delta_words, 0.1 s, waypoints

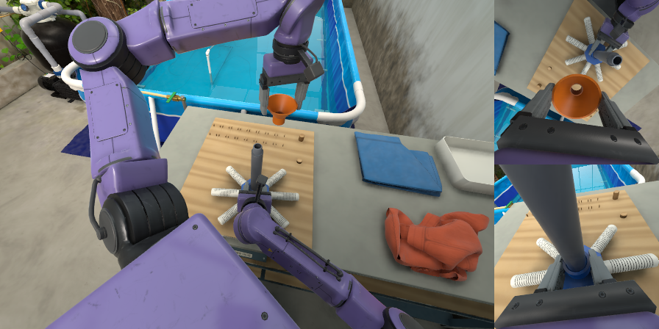R 27 583 348, 6 54 84, 100 0 -7, 46. L 86 316 430, 1 100 1, -98 1 -22, 81. Base. Head 47 53. Camera 678, 0 80 61, 100 0 0

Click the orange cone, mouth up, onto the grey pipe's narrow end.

R right 0 ccw 1 close 10 L left 38 up 4 near 25 tipnear 1 close 9 B500500499 E500500
